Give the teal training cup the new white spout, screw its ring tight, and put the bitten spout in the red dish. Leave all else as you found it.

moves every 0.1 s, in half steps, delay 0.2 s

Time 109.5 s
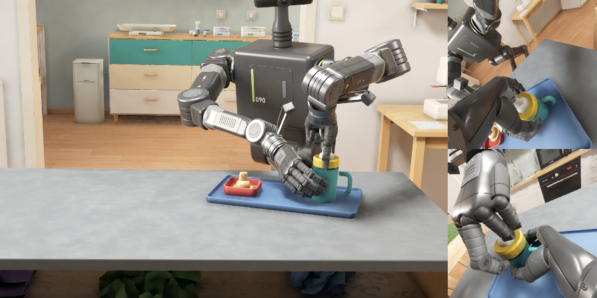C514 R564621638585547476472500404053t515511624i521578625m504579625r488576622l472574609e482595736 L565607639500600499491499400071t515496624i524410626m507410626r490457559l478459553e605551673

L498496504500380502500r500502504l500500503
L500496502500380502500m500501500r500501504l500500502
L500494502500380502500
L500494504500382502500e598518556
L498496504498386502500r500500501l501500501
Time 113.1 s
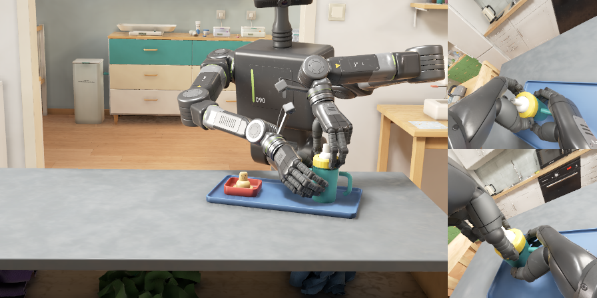C514 R564621638585547476472500404053t515511624i520578625m505579625r488576622l472574609e482596736 L565607639500600501468499595054t516487625i523417626m506418625r490460563l479461556e634555682

L498498502498610502500t500480497i499510499m500510498l500500498
L500498502500604502500t499486498i500507499m500507499r500499497l500500498
L500496502500600502500t499489499i500505500m500506500l500499498e521518519
L500496502500600502500t499489499
L500496502500598502500t500484498i499507500m500508499r499499499
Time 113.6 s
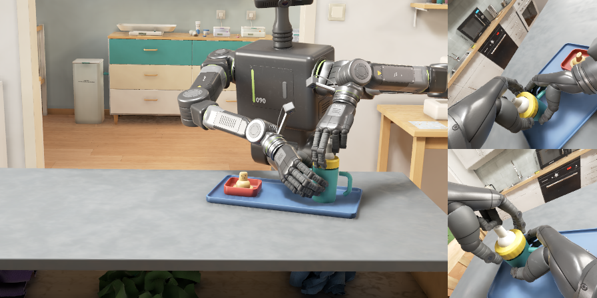C514 R565621639585547476472500404053t515511624i520578625m505579625r488576622l472574609e481596736 L565608639501600501566499575056t515488624i524417625m506418625r490459558l479460552e651567693

Rt499525496i500487498r501497499 L500498502500598500500t500477496i499512499m500512497l500499500
L500498500500604500500t501472495i499514499m500515497r500499499
Re504500498 L500498502500614500500r500499499e440494450
L500498502500620500500m500514497r500499499l500500499
Rt499524497r500498500 L498498502500624500500t500475495
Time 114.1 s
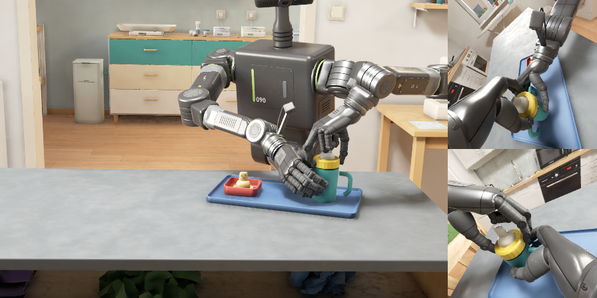C514 R565621639585547476472500404053t515511624i521578625m505579625r488576621l472574609e482596736 L566608639500600500600500500055t515488624i524417625m506418625r490458557l478458552e644565686

L498498502500624500500t500476496i499513499m500513497
L498498504500624498500e388480450
L500498504500616498500t500477497i498512499
L500496504500606496500t500478497i498511499m500512498
Rt499525496 L500498504500596496500m500511498e419472483
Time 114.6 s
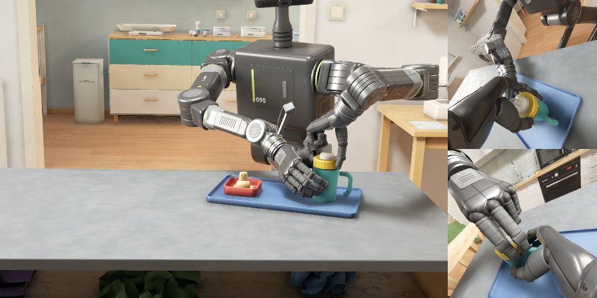C514 R565621638585547476472500404053t515511625i521578625m505579625r488576621l472574609e482596736 L565608639499600500558500419055t515488624i524417626m506418625r490457556l478458551e625563676

L500498504500582498500e430448493
L502496502498562498500t500476496m501512498e448446500
R500500504 L502496502498536498500
Lt495475496i500512499
L502498502500504498500
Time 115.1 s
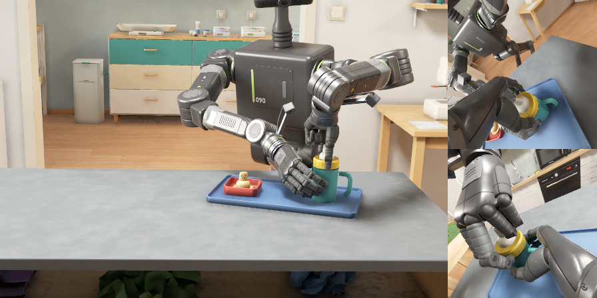C514 R564621638585547475472500404053t516510625i521578625m505578625r488576621l472574609e482596736 L565608639499600500488500401055t518488625i523417625m505419625r490457556l478458551e607555672

Rt497526496 Lt493475495
Rt497524497i499488498m500493499 Lt495478496i500510499m501510498
Rt498511499i500495499m500497499r500499500 Lt497490499i500505500m501505499
Rt500500499i500501500m500501500r500501500 Lt500501500i499500500m500501500
Rt500499500i500501500l500501500 Lt500501500i500499500m500499500
Rt500499500i500502500m500502500r500502500l500502500 Lt500501500i500498500m500498500
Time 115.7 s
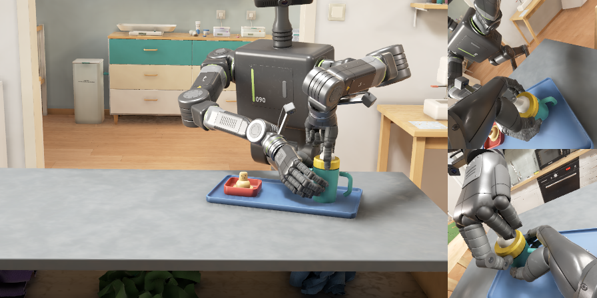C514 R565621638584547475471500404054t517509625i521578625m505578624r488576621l472574609e482596736 L565608639500600500482500402056t519489625i523417626m505418625r490457556l478458551e606554672

Rt500499500i500502500m500502500r500503500l500503500 L500490504500498500500t500501500i500498500m500498500
R500494504t500497500i500504500m500504500r500504500l500505500e502498498 L500482504500494500500t500504500i500496500m500496500e498486504
R498490506t499493500i500510500m500510501r500513500l500514500e498496498 L500464504500486500500t498509500i500491500m501491500r500500503l501501504e496474508
R494488508t499489500i500514500m500514501r500516500l501517498 L500448504498478500500t497513500i500487500m501486500r500501504l500501503e498464510
R482484509t499489500i500513500m500514500r500517500l501515496 L508438504498472500500t497511500m501488500r500502507l501502506e510466512
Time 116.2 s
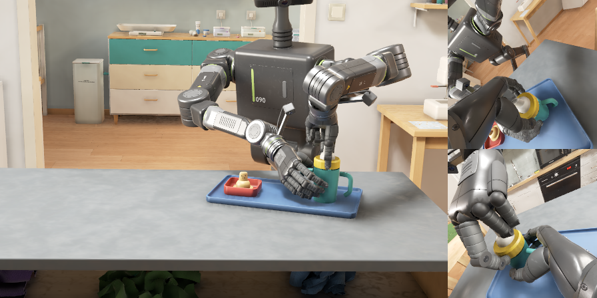C514 R564621638585547476472500404060t517507624i521582625m505582624r488579621l472578609e482596736 L565607639500600500483500401062t519492625i523414626m505415625r490457556l478458551e606553672

R472480511t499494500i500509500l500510496 L522438507500468500500r500501504l500501503e523470515
R461472515i500504500 L542446512500464500500r500499503l500500503e551486516
R453466516 L561458516500462500500t499500500r500500502l500500502
R447452518 L575466519500462500500r500500502
R445438520m499501500 L581468519500460500500
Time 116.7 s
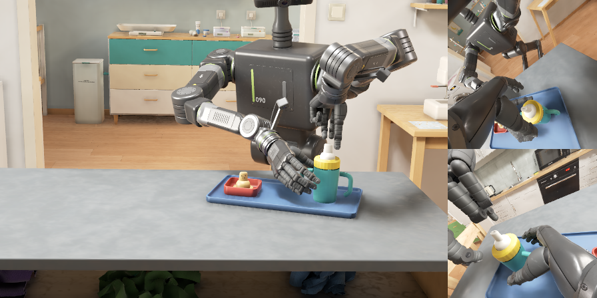C514 R559617640585547476472500404090t515494625i521599625m505599625r488600621l472599605e476594737 L569593639500600500507500400090t516506625i523401626m506400626r490459563l478460557e611545676

R439426522 L581470519500460500500r500501501l501500501
R435420522 L577470519500462500500r500501501
R429426523 L561476516502470500500r500501501
R425438525 L542482512502480498500
R433456521 L522490507500490498500
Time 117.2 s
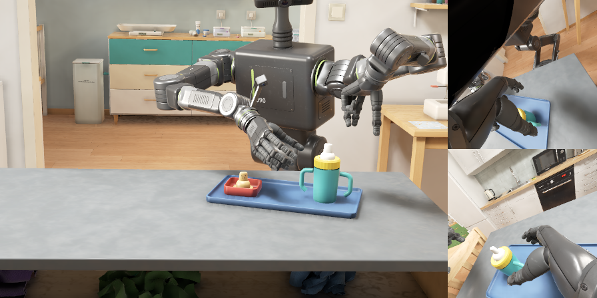C514 R545602644585547475472500404090t515494625i521599625m504600625r488600621l472600605e462584741 L589586643499600499540499408090t515506625i523401626m506400626r490460565l479461559e633547684

R449472516
R474486511
hold
hold
hold
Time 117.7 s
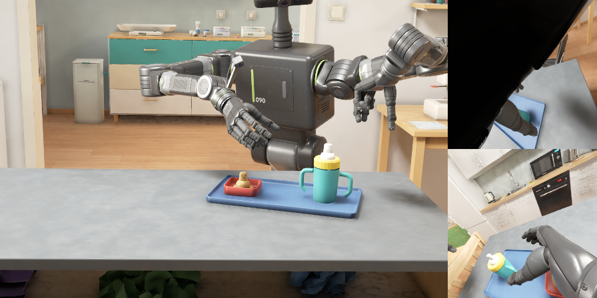C514 R531593648585547476472500404090t515494625i521599625m504600625r488600621l472600605e451578748 L595584644500600500548500412090t515506625i523401626m506400626r490460566l479460559e638549687

hold
hold
hold
hold
hold
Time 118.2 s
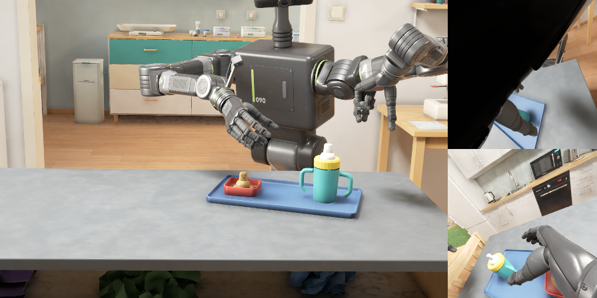C514 R531593648585547476472500404090t515494625i521599625m504600625r488600621l472600605e451578748 L595584644500600500548500412090t515506625i523401626m506400626r490460566l479460559e638549687

hold
hold
hold
hold
hold
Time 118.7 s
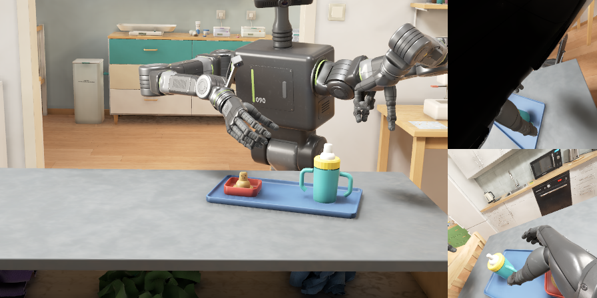C514 R531593648585547476472500404090t515494625i521599625m504600625r488600621l472600605e451578748 L595584644500600500548500412090t515506625i523401626m506400626r490460566l479460559e638549687

done
